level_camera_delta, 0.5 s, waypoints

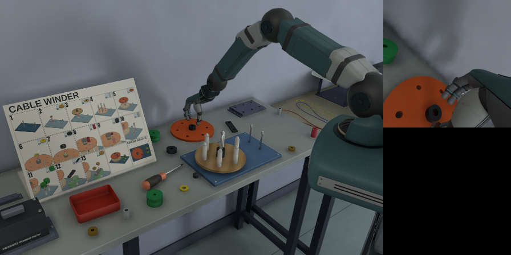R 32 729 1356, 0 100 0, -60 0 80, 45, tips 15 17 124, 24 77 125, 6 77 125. Base. Camera 787, 2 49 87, 100 -3 0

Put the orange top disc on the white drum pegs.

R497534504500500500501t500501500i500500500m500500500
